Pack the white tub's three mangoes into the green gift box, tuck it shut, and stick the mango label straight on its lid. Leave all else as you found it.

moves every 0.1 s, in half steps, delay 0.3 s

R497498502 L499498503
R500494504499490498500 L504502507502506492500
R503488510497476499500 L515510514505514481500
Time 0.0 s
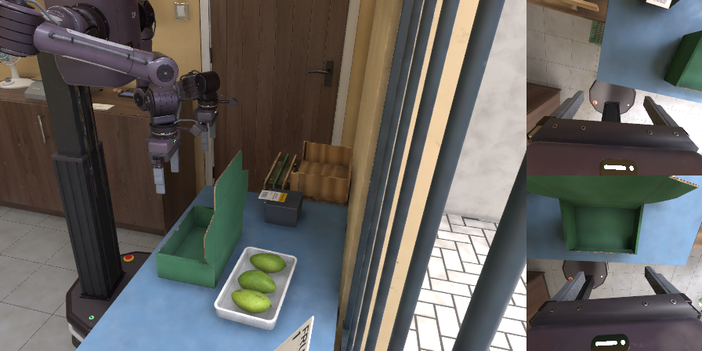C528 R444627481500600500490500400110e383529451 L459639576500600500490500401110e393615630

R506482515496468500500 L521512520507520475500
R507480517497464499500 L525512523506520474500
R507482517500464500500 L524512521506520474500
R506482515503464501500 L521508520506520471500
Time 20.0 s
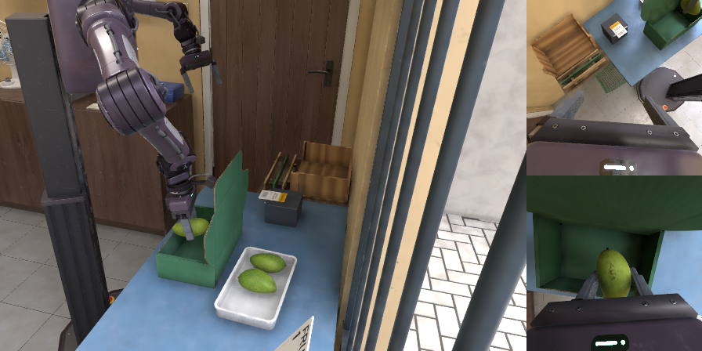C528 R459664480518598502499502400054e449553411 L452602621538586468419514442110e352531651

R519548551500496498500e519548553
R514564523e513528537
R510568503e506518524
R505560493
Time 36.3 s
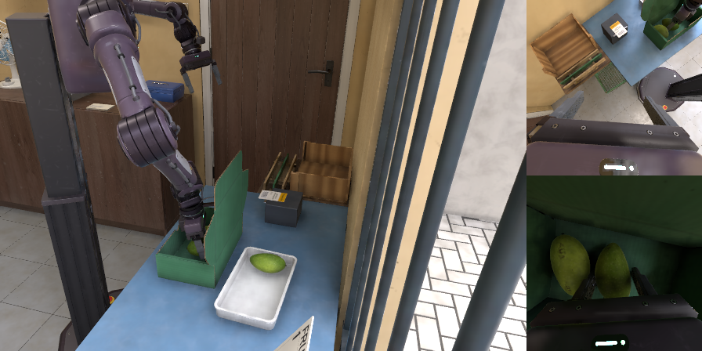C528 R465687487521598501506500400063e450571422 L452602621538586467419514442110e352531651

R475442444502504502500
R470476412504506504500
R469492398507508505500
R471494398506506503500
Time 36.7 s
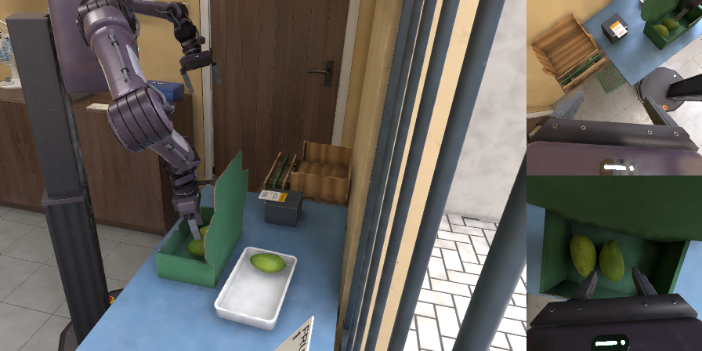C528 R461667485521598502505501400067e449558414 L452602621538586467419514442110e352531651

R473496396504506504500
R473496398504508504500
R471496398504508504500
R473496398504506504500
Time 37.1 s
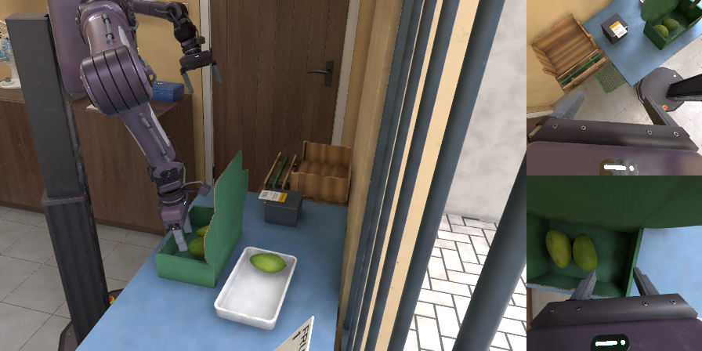C528 R455664464518598504500505400067e444539406 L452602621538586467419514442110e352531651

R483496397504508504500
R495498398506508503500
R522498406506508503500
R551496417504508504500
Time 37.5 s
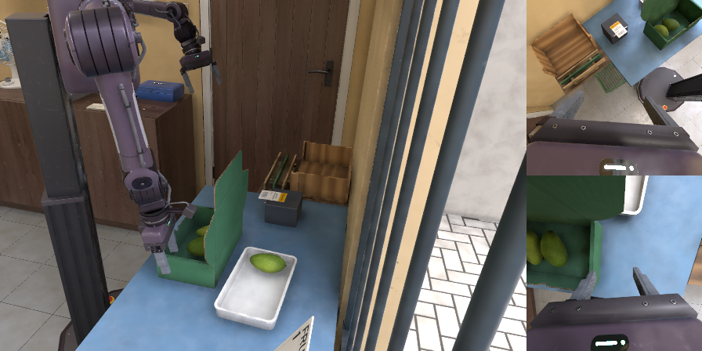C528 R449663441515599507494508400067e442525404 L452602621538586467419514442110e352531651

R577496439502506504500
R591498458502504504500
R598500471502504502500
R600498477502504502500
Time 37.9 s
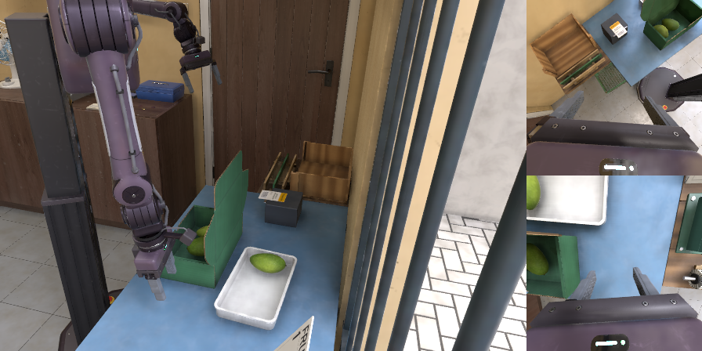C528 R454662421513599510488512401067e441519405 L452602621538586468419514442110e352531651

R601498489502504502500
R600498501502504502500
R591500530502506504500
R577500557504506504500
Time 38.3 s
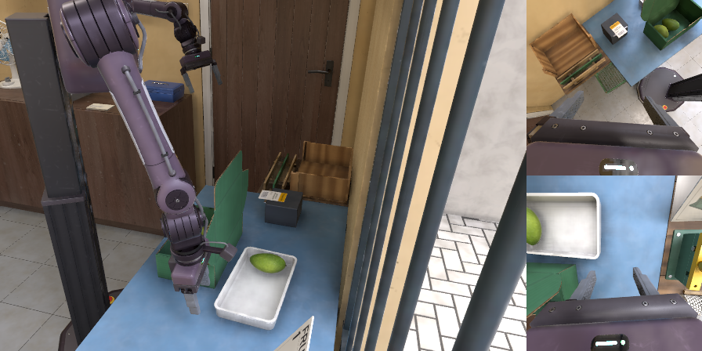C528 R476662413511599512485514402067e442522405 L452602621538586468419514442110e352531651

R559500581504506502500
R543500595502506502500
R529500602502504502500
R525500604502504502500
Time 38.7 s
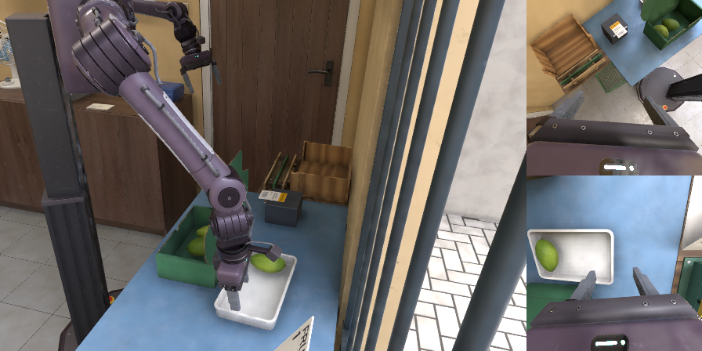C528 R497663419509599515480516403067e445533405 L452602620538587468419514442110e352531651

R525502604502506504500e530546523
R525502602504506504500
R527502600504504502500
R522508592502504502500
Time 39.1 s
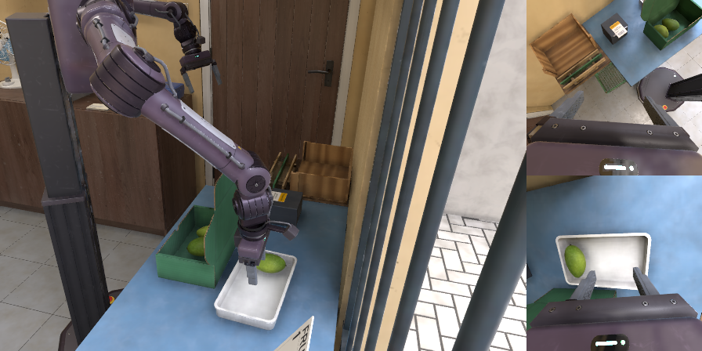C528 R505663441508598516476518405067e449543408 L452602621538586468419514442110e352531651

R516520565
R507530536
R501524514502500500500
R498514502
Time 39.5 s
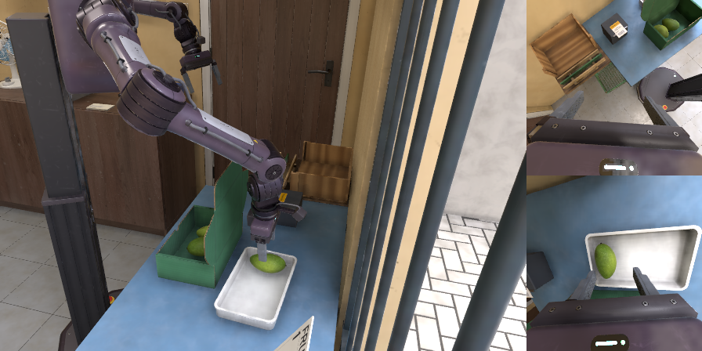C528 R510664461506598518472519406067e456553415 L452602621538587468419514442110e352531651

hold
R498500498
hold
hold
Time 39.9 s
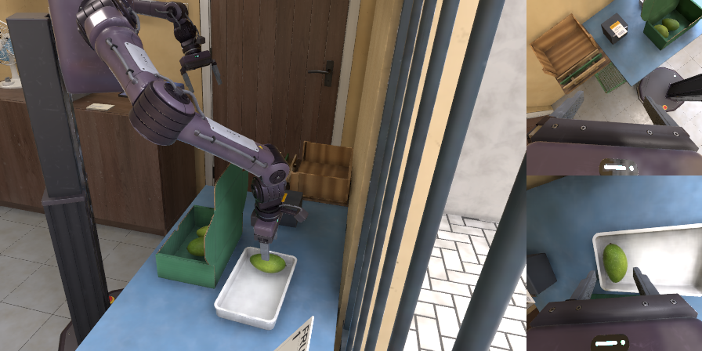C528 R512669468506598519472520406067e458558419 L452602621538586468419514442110e352531651

hold
hold
R496498500
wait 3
R494538501
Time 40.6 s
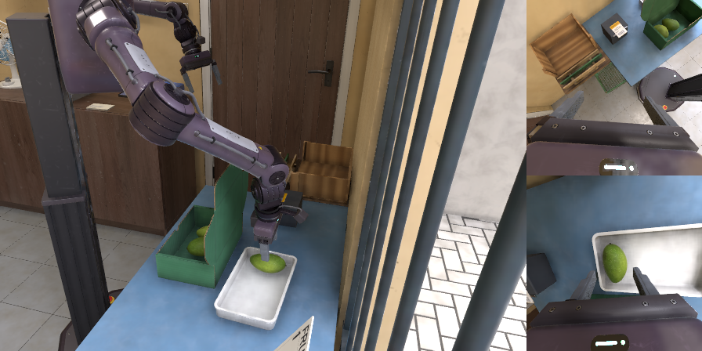C528 R512670468506598519472520406067e458558419 L452602621538586467419514442110e352531651

R492570503498498502500
R492556503
R498522500
R498510496
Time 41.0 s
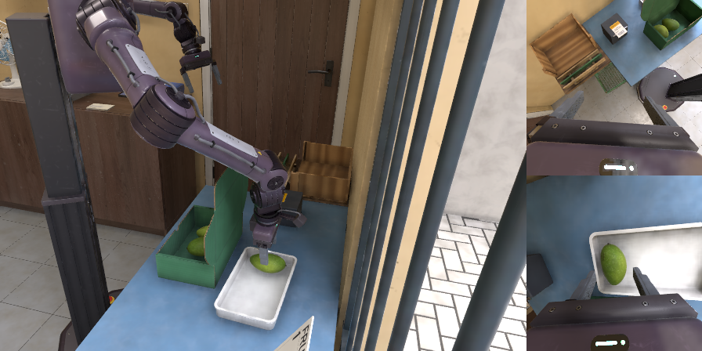C528 R512673468506598519472520406067e458560420 L452602621538586467419514442110e352531651

R496508498
R496514500
R498522502
R498528502
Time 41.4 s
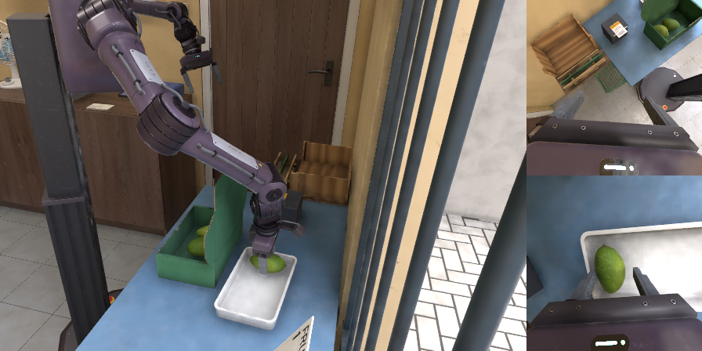C528 R511681468505598519472519406067e459565423 L452602621538586467419514442110e352531651

R500526504
R500514504
hold
hold
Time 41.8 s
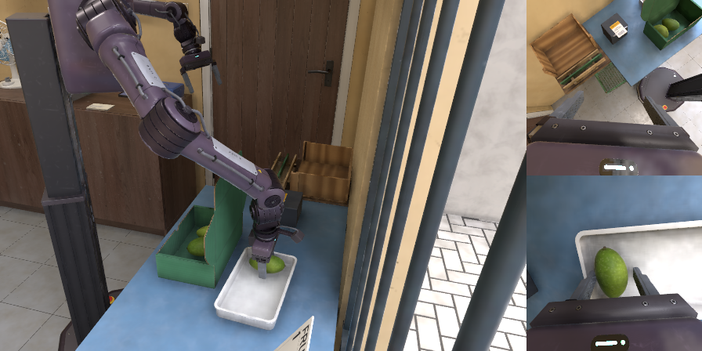C528 R511686469505598519472519406067e460568426 L452602621538586467419514442110e352531651

R498498498500500498497
hold
hold
hold
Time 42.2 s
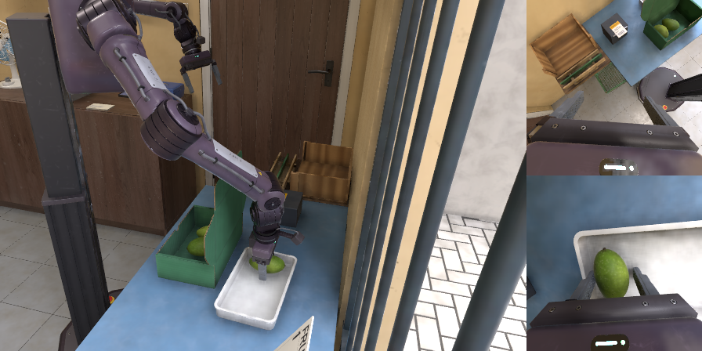C528 R511688469505598518472519406067e460569427 L452602621538586467419514442110e352531651

R498498500500500500497
hold
R498498500500500500497
hold
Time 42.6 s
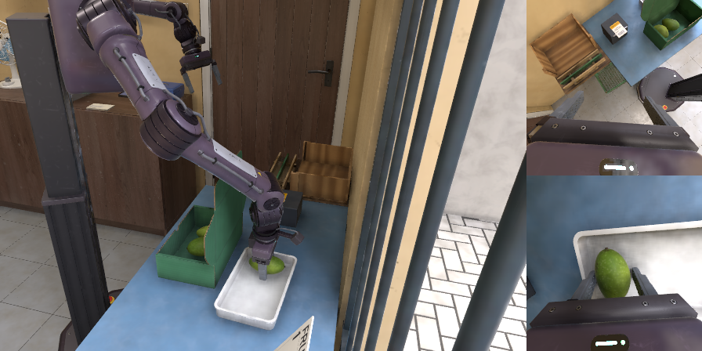C528 R511688469506598518472519406061e460569427 L452602621538586467419514442110e352531651

R500500498500500500497
hold
R498500498500500500497
hold
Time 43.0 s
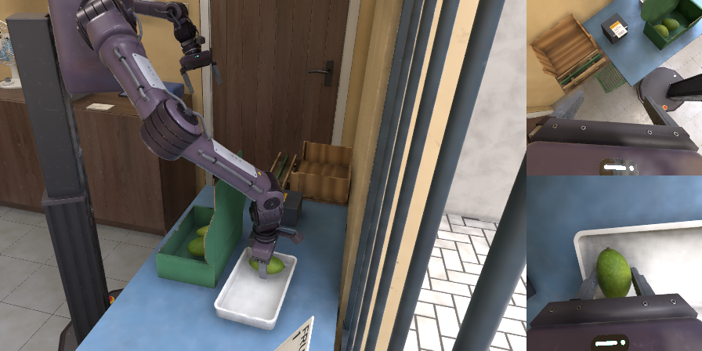C528 R511687469505598518472519406057e460569427 L452602621538586467419514442110e352531651

R498500500500500500497
hold
R498500500500500500497
hold
R498500500500500500497
R498494498
R495472486500500500497
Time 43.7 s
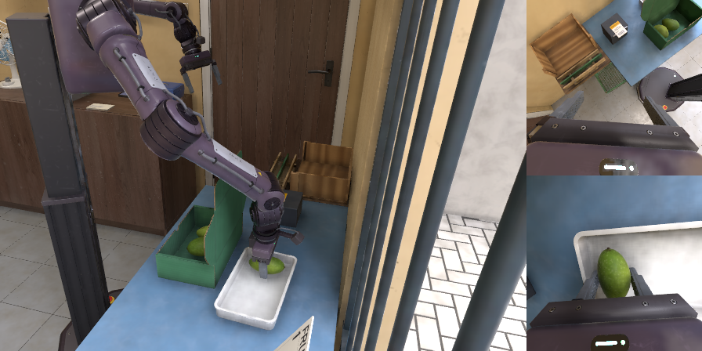C528 R511688469506598518472519406053e460569427 L452602621538586467419514442110e352531651

R494446472
R491434467
R489434469
R487440463
R486448453
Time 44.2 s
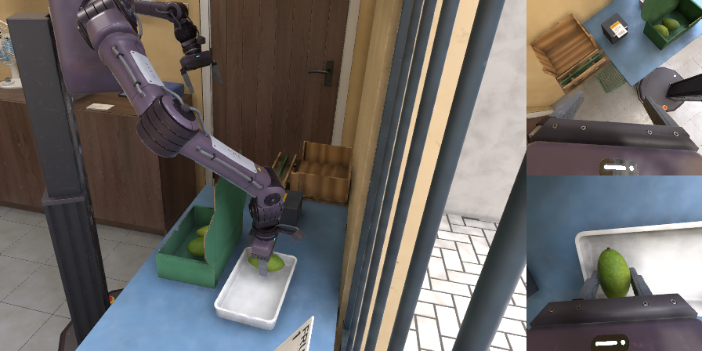C528 R511682466505598518472519406053e458565423 L452602621538586467419514442110e352531651

R482464437500498498500
R479480426498496498500
R477492420498494498500
R477494418498496498500
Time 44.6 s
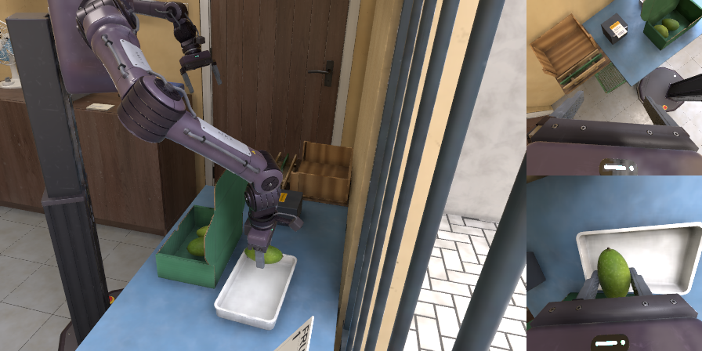C528 R508669458506598518472519406053e454554414 L452602621538586467419514442110e352531651

R477496418496496498500
R477494420496496496500
R473494422498496496500
R467494423498496496500
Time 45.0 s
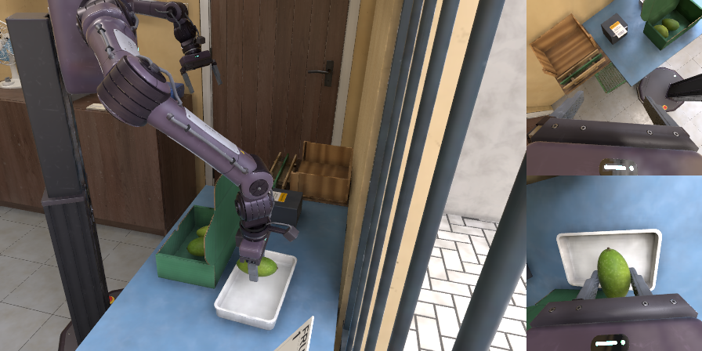C528 R504666440507598517476518405053e449545409 L452602621538586468419514442110e352531651

R456496430496494496500
R446494441496494498500
R432494458496496498500
R422496477498496496500
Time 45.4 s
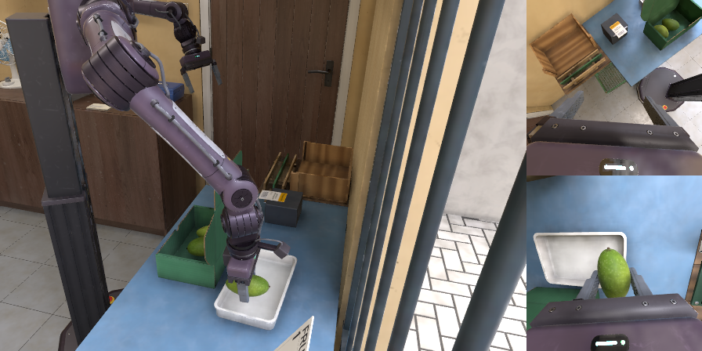C528 R498666422508599515479516403053e446537406 L452602621538586468419514442110e352531651

R417498497498496496500
R417496509498496498500
R417496517498498498500
R417498519498498498500e492482499
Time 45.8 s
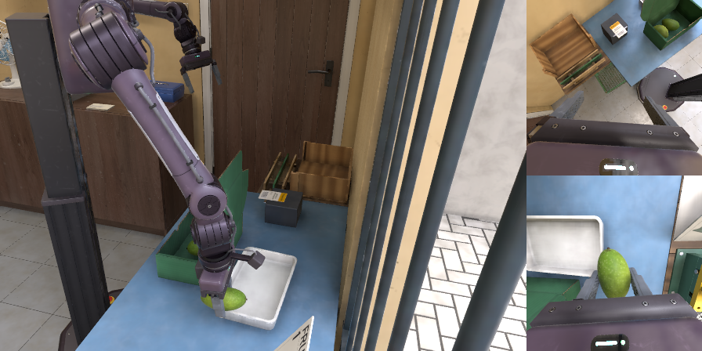C528 R484665412510599512484514402053e443528405 L452602620538587468419514442110e352531651

R418498523498496498500e492488499
R418498531498496498500
R424498545498496498500
R439496556498494496500
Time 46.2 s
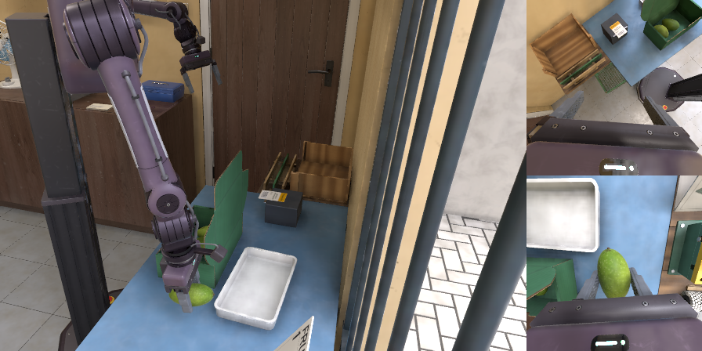C528 R466665415511599510486512402053e442522405 L452602621538586468419514442110e352531651

R463498539498496498500
R487498513
hold
hold
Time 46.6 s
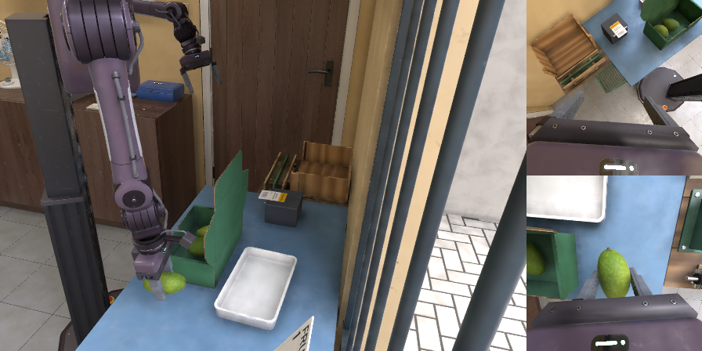C528 R450665425513599509490511401053e442522405 L452602621538586468419514442110e352531651

hold
hold
R506498542498496498500
R513496583493492495500
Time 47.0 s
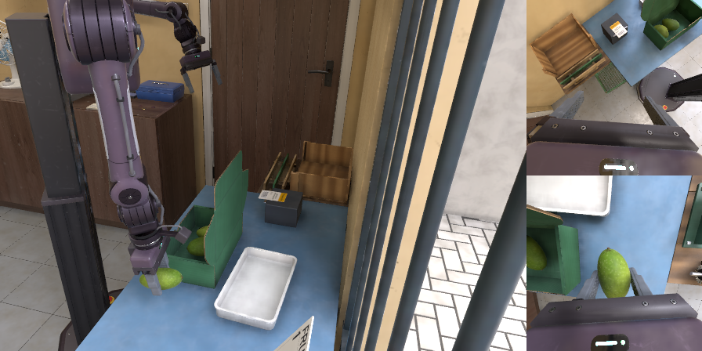C528 R449665427513599509490510401053e442522405 L452602621538586468419514442110e352531651

R517496599493490495500
R517496595493490495500
R517496595493492495500
R517496595493492495500
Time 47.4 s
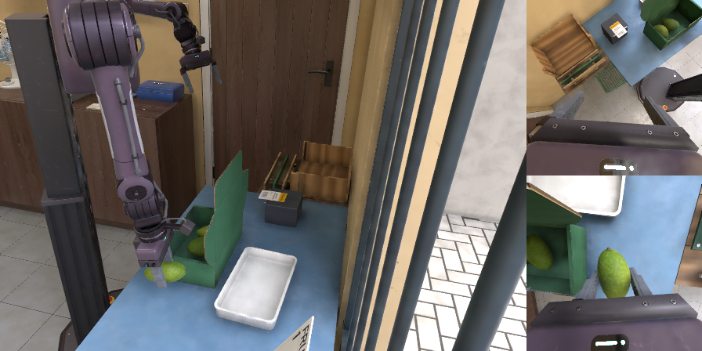C528 R450665435514599507493508401053e442524404 L452602620538587468419514442110e352531651

R516498593495490494500
R518506585495490494500
R513530559
R513554531498498498500
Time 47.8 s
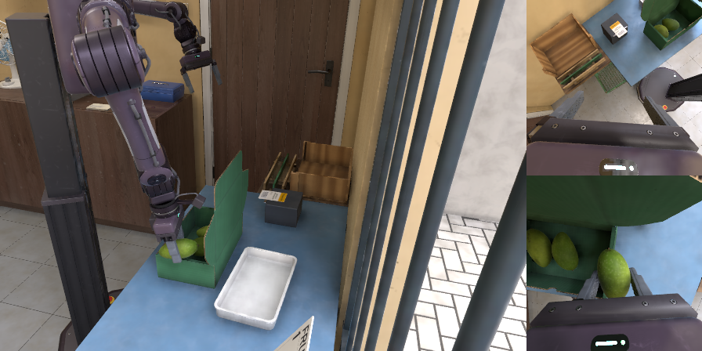C528 R455664457518598503500503400053e443535405 L452602621538586468419514442110e352531651

R509564509
R506562499
R506552497e506536518
R504542498e505528516
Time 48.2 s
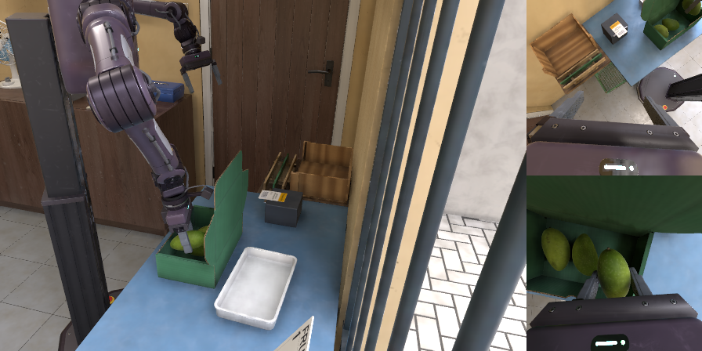C528 R458669470520598501505500400053e445551409 L452602621538586467419514442110e352531651

R504534498e503524514
R502526498
R502514500
hold
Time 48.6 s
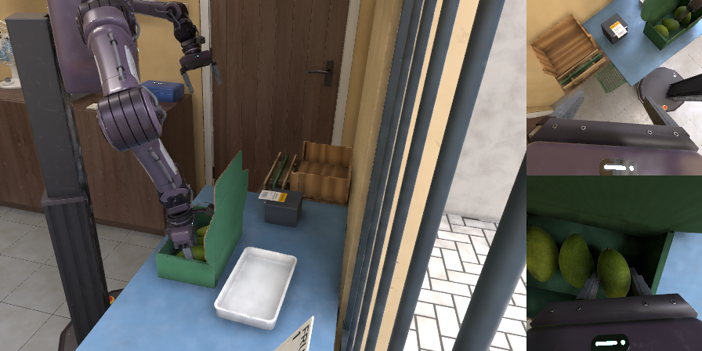C528 R460684470520598501505500400053e446560413 L452602621538586468419514442110e352531651

hold
hold
R498500496500500500510
hold
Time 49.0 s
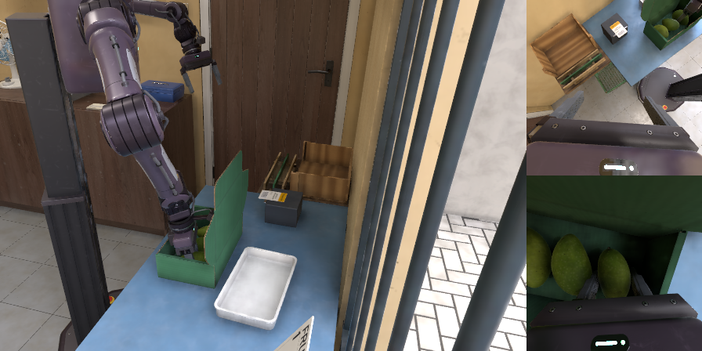C528 R461687470520598501505500400053e446562414 L452602621538586467419514442110e352531651

hold
hold
R500500500
hold
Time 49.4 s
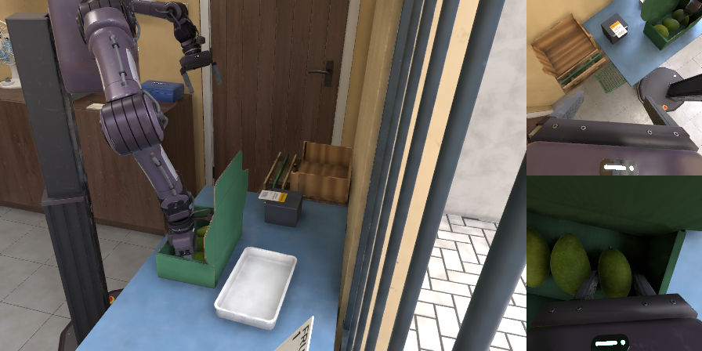C528 R461687470520598501505500400063e446562414 L452602621538586467419514442110e352531651

hold
hold
R492462501
R484426503
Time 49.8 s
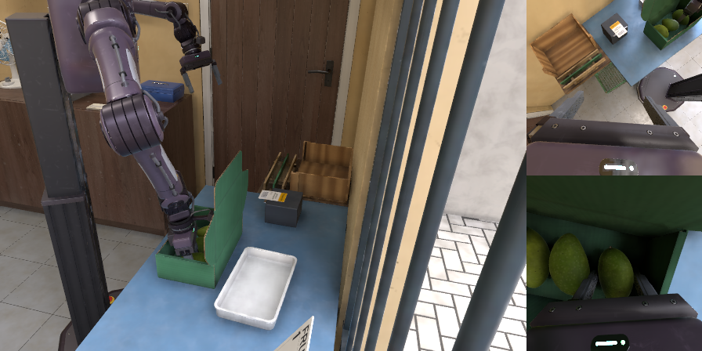C528 R461688470520598501505500400063e446563414 L452602621538586467419514442110e352531651

R482414504
R482416504
R482416504
R484422503
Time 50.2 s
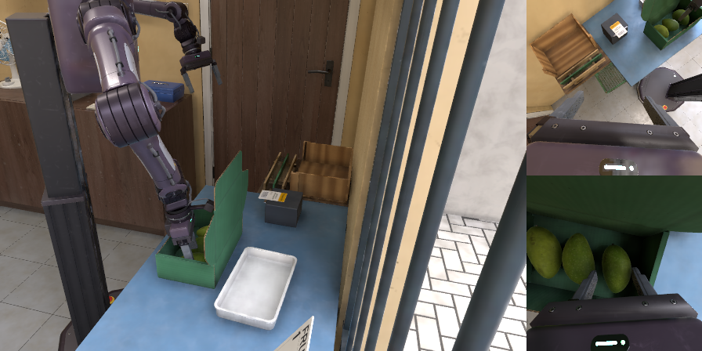C528 R459677470520598501505500400063e446557411 L452602621538586467419514442110e352531651

R488452501
R496484498
hold
hold
